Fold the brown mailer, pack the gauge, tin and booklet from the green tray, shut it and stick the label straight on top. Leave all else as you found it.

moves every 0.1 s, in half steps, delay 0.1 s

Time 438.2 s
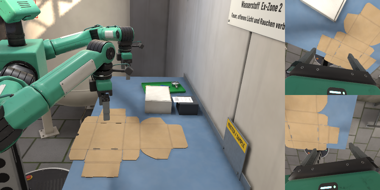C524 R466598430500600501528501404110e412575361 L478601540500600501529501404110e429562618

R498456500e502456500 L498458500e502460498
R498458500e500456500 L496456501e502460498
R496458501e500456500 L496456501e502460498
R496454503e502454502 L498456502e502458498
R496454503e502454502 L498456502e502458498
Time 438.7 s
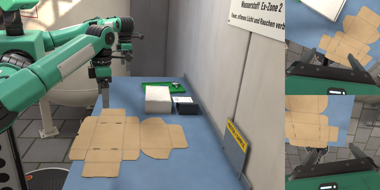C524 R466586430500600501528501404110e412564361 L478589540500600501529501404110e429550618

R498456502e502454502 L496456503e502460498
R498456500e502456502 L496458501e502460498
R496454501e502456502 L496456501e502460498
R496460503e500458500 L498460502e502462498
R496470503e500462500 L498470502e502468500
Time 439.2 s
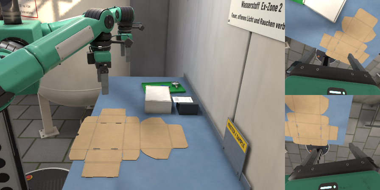C524 R466574430500600501528501404110e412552361 L478577540500600501529501404110e429538618

R498482502e500474500 L496482503e502478500
hold
L498498500
R496496501
hold
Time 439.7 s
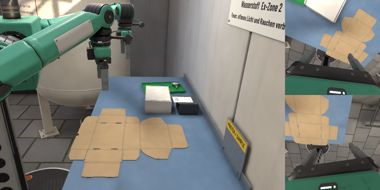C524 R466572430500600501528501404110e412547361 L478575540500600501529501404110e429533618

hold
B500498497
B498492485
B495482468
B492473453
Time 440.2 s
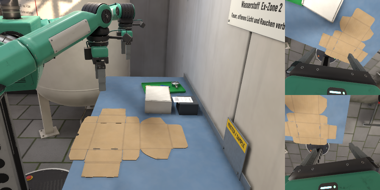C524 R464571425500600500525500403110e409547358 L479575535500600500526500403110e431533615

B490467444
B489466441
B490468445
B493475456
B496485472
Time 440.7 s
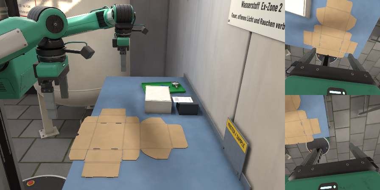C524 R442572381501600501505501400110e376547330 L479574485500600501505501400110e449533577

B498495489
hold
hold
hold
hold
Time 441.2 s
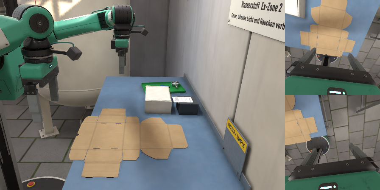C524 R439571378501600500502500400110e368546325 L479575481500600500502500400110e453533569

hold
hold
hold
hold
hold
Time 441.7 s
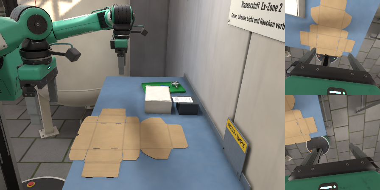C524 R438571377501600501501501400110e367547325 L479575480500600501502501400110e453533568

E504499
E524494
E553486
E578479
E587477
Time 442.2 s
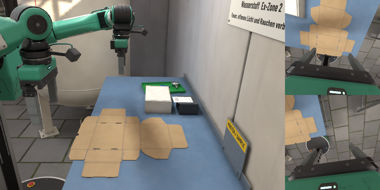C524 R438572377501600501501501400110e367547325 L479575480500600501502501400110e453533568

E572481
hold
hold
hold
hold
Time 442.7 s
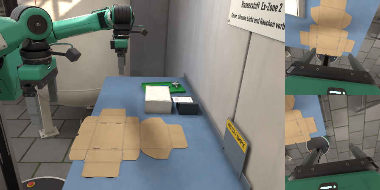C524 R438572377501600501501501400110e367547325 L479575480500600501502501400110e453533568

hold
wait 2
R512518524500500500460 L500518520500500500460
R527540546500500500460e536468507 L501540538498500500460
R539554565502500500460e552464511 L503556554498500500460
R545560573502500500474 L503562560498500500461
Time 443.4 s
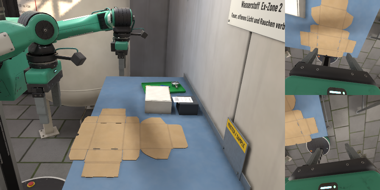C524 R441576381501600501501501400074e371543325 L479579483500600500502500400087e452536572

R545564573502500500500 L501564558
R545564573e582472525 L501564558498500500500
R545566573504500498500e586478531 L501564556
R547566573 L503564558498500500500
R547564573 L503564560
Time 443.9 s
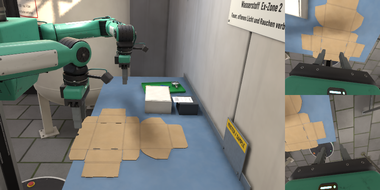C524 R455594401500600502501502400048e392534332 L481597499500600499502499400048e449547587

R547564573502500498500 L501564560496500500500e477534550
R545564573 L503564558e477530548
R545562573504500498500 L503564558
R547564571e587510563 L501566558498500500500
R549564571502500500500e587510569 L503562558
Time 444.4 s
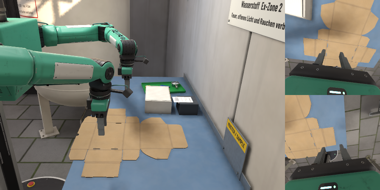C524 R468612421500600504502504400048e416532346 L482616515500600497502497400048e442556601

R549564573 L503566558498500500500
R547564571502500498500 L503568554
R545568565 L505570544498500498500
R541576557502500498500 L505576532498500498500
R533588539502500498500e545550555 L508582518498500500500
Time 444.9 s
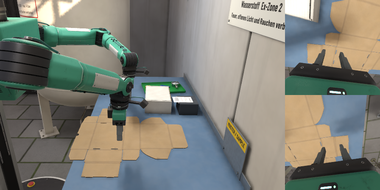C524 R482631440499600505502505400048e438538365 L484635530500600494502494400048e435565611

R526596518502500498500e533556543 L508582508498500500500
R518590504502500498500e522556528 L508572500
R510576498502500498500e514546520 L506560498
R504552496 L502546498
R500534498 L498534500e504514490
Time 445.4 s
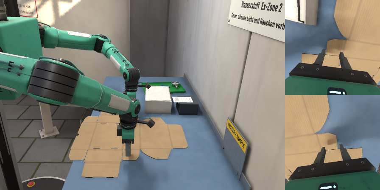C524 R488656446499600507502507400048e446552375 L487656532500600493502493400048e434575609

R500524500 L498522500
R498522500 L498520500498500500500
R498516498 L498518500
R498514498 L498512500
R498516498 L498510498
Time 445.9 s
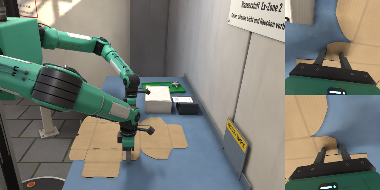C524 R489662446500600507502507400048e447556377 L487663532500600492502492400048e434578608

hold
hold
R504508502 L500506504
R508502506 L502502508
R510500510 L504500502
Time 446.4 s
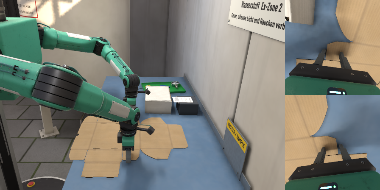C524 R489662446500600505502505400048e447556378 L487663532500600493502493400047e435578607

R506500514504500500500 L504502496
R502500516 L502500490
R500498516 L502498488
R498492512508498500500 L500492488494502498500
R498482510514498500500 L500482490488502498500
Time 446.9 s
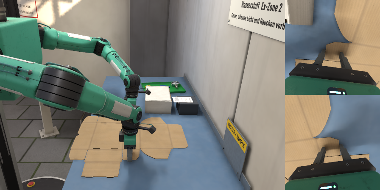C524 R490662448500600506501506400049e448557380 L487663532500600493503493400049e435578606

R496470512518500498500 L498470488482500498500
R496460516524500498500 L496460484476500500500
R496456522528500500500 L496456480472502500500
R498456528532500501500 L498456472468500497500
R495462534534498501500 L499460466466500499500
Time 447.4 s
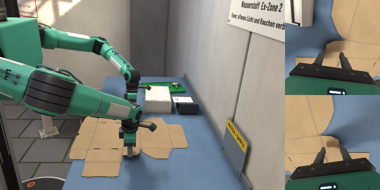C524 R490655449500598521501521402050e443556371 L488655531500598479502479402049e431578612

R495468540534498501500 L499466462466500499500e486508512
R495476544534500503500 L499476458466500499500
R495486550534500503495 L499486452466502499495
R495502560526498502500 L499502442474502500500
R495520570516498502496e520528530 L499518430484500502496
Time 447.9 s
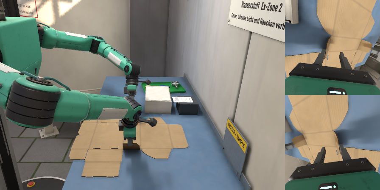C524 R490644457500588547501547412044e438560364 L488645523502588453502453412044e426579617

R495542570 L499540428492500502500
R495560560 L499558438
R497550548504500500496 L501552450496500500496
R492532530 L495534468498500498500e512516474
R488528518 L488530482
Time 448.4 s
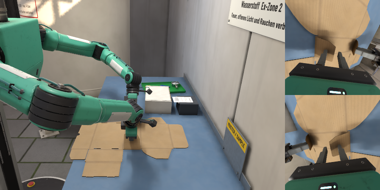C524 R491652473499585552501552415036e444567373 L489653507500585447502447415036e431586608

R494524508 L494522492
R500514502 L498514498
R500502500 L500502500
R500474494494500500500 L500474506506500500500
R500446488486500500504 L500446512512500500504
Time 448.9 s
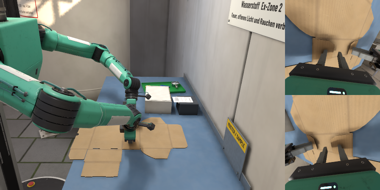C524 R489657475499585553502553415036e445570376 L488658505501585447501447415036e432588606

R498428480478500500500e512428508 L498426518522500500500
R498424474472500500508e514416514 L496424526528500500508
R500432470468500500500 L498432530532500500500
R495448466468500499500 L493448532530500500500
R469472466478498500500 L468472529522500500500
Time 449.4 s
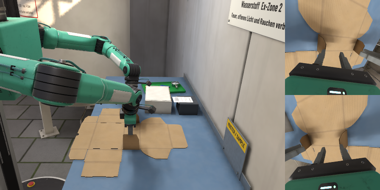C524 R490640469500594534501534406048e447551378 L488641511501594466502466406048e436574606

R437496467488498500500 L436498531512500500500e482484530
R411510461492500500500 L409510535508500500500e469492542
R397512456492500500500 L395512538508502500500e463494545
R393512454492500500500 L391514538510502500500
R393514454492500502500 L393514538510500502500
